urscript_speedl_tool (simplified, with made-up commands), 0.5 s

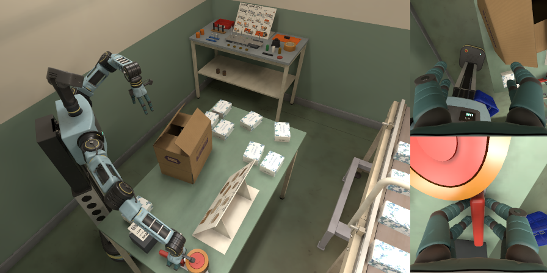R -213 1305 457, -11 99 5, -41 0 -91, 21, tips 19 -20 131, 19 17 131, -19 17 131, -19 -20 131. L -396 897 1130, 0 100 0, 65 0 -76, 109, tips 19 63 131, 19 -63 132, -19 -63 131, -19 63 131. Base. Camera 1338, -4 72 70, 100 6 0

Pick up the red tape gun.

right: speedl(in_tool([0.000, 0.000, -0.004, 0.00, 0.00, 0.00]), a=5)
right: rq_move(255)
right: set_thumb([0.000, 0.066, -0.037])
right: set_index([0.000, -0.092, -0.070])
right: set_middle([0.000, -0.083, -0.066])
right: set_ring([0.000, 0.094, -0.066])
left: speedl(in_tool([0.000, 0.000, 0.000, 0.00, 0.00, 0.00]), a=5)
left: rq_move(4)
left: set_thumb([0.000, 0.000, 0.000])
left: set_index([0.000, 0.000, 0.000])
left: set_middle([0.000, 0.000, 0.000])
left: set_ring([0.000, 0.000, 0.000])
set_base([0.000, 0.000, 0.000])
